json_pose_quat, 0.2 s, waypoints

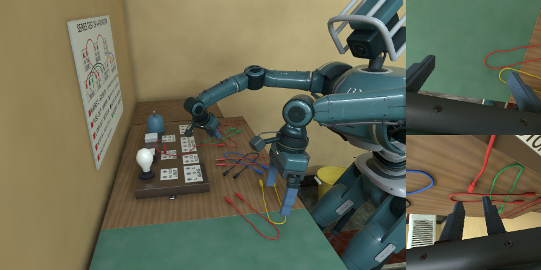R 524 -278 69, -41 -45 -79, 72 -70 2, 28. L 443 358 174, 18 -1 -98, 0 -100 1, 110. Base. Camera 644 975 595, -5 -92 -38, -100 7 -5
{"right": {"position": [0.524, -0.278, 0.069], "rotation": [0.134, 0.873, 0.366, -0.293], "gripper": 0.028}, "left": {"position": [0.443, 0.358, 0.174], "rotation": [0.004, 0.996, -0.001, 0.093], "gripper": 0.110}, "base": [0.000, 0.000, 0.000]}

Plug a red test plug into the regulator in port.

{"right": {"position": [0.517, -0.294, 0.061], "rotation": [0.099, 0.911, 0.295, -0.272]}}
